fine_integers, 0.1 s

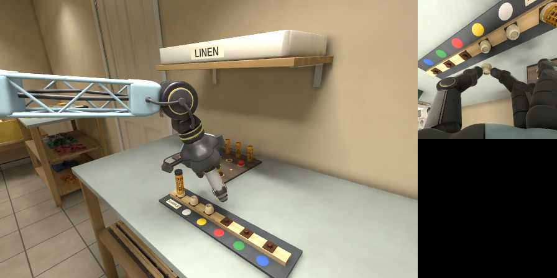R 632 -55 87, 35 -5 -94, 28 96 5, 14, tips 0 -22 176, 30 110 169, 0 16 179, -30 110 168. Camera 358 -481 416, 48 81 -33, 85 -52 -5
63167,-5480,8651,4115,27532,-39,1426,0,-2178,17618,3034,10976,16862,0,1577,17863,-3034,10953,16832

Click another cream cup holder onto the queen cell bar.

61788,-9269,7641,4351,27496,-121,0,0,-1753,17484,3034,10879,16842,0,977,17663,-3034,11033,16768
